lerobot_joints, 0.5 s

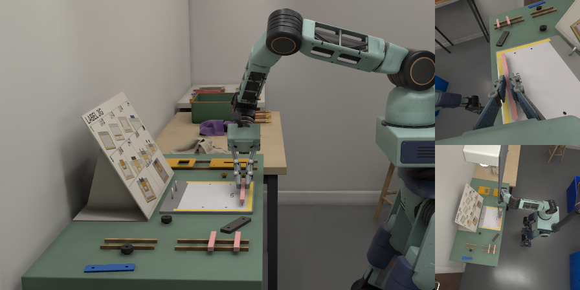R joints -15 70 -50 102 -93 -98 -168, 480 36 44, 0 77 -63, 100 1 1, 11. Torso joints 416. Base. Camera 424 1607 514, 8 -97 -23, -100 -7 -2
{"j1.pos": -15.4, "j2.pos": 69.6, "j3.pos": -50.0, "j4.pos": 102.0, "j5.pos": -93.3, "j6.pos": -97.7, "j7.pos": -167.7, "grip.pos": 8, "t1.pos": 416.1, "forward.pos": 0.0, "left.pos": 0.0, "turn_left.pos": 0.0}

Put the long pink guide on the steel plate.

{"j1.pos": -15.1, "j2.pos": 70.3, "j3.pos": -49.3, "j4.pos": 102.5, "j5.pos": -92.3, "j6.pos": -96.9, "j7.pos": -168.0, "grip.pos": 0, "t1.pos": 416.2, "forward.pos": 0.0, "left.pos": 0.0, "turn_left.pos": 0.0}
